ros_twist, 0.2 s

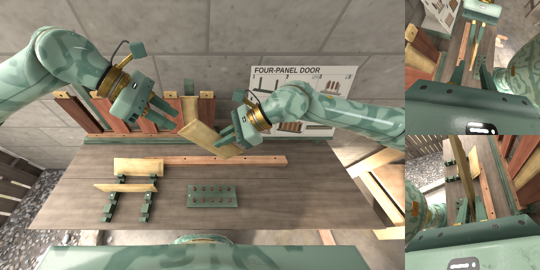R 393 -48 260, 0 71 -71, 100 0 0, 13. L 394 77 355, 0 -70 -71, -100 0 0, 34. Base. Head 0 51. Camera 143 -1 603, 62 0 -78, 0 -100 0

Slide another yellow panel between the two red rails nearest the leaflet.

right_twist: {linear: {x: 0.000, y: 0.000, z: 0.000}, angular: {x: 0.00, y: 0.00, z: 0.00}}
right_gripper: {position: 0.000}
left_twist: {linear: {x: 0.000, y: 0.000, z: 0.000}, angular: {x: 0.00, y: 0.00, z: 0.00}}
left_gripper: {position: 0.034}
cmd_vel: {linear: {x: 0.085, y: 0.072}, angular: {z: -0.01}}
head: {pan: 0.00, tilt: 0.00}
